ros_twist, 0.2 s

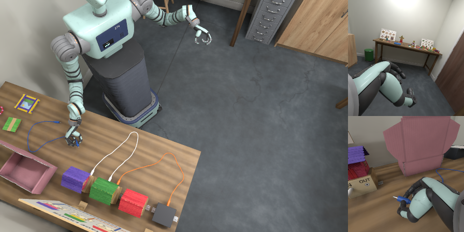R 365 -503 41, 74 -13 -66, -25 -96 -10, 2, tips 15 27 91, 16 44 92, 5 38 52. L 420 377 201, 60 -60 -53, -71 -71 0, 17, tips 14 -19 90, 14 -60 92, 5 -37 63. Base. Camera 948 -325 1210, -28 26 -92, 67 74 0

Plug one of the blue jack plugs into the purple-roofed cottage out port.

right_twist: {linear: {x: 0.081, y: 0.020, z: 0.002}, angular: {x: 0.09, y: 0.04, z: -0.74}}
right_gripper: {position: 0.000}
right_thumb: {thumb_x: -0.004, thumb_y: -0.009, thumb_z: 0.005}
right_index: {index_x: -0.005, index_y: 0.004, index_z: 0.009}
right_middle: {middle_x: 0.000, middle_y: 0.000, middle_z: 0.000}
left_twist: {linear: {x: 0.000, y: 0.000, z: 0.000}, angular: {x: 0.00, y: 0.00, z: 0.00}}
left_gripper: {position: 0.017}
left_thumb: {thumb_x: 0.000, thumb_y: 0.000, thumb_z: 0.000}
left_index: {index_x: 0.000, index_y: 0.000, index_z: 0.000}
left_middle: {middle_x: 0.000, middle_y: 0.000, middle_z: 0.000}
cmd_vel: {linear: {x: 0.000, y: 0.000}, angular: {z: 0.00}}
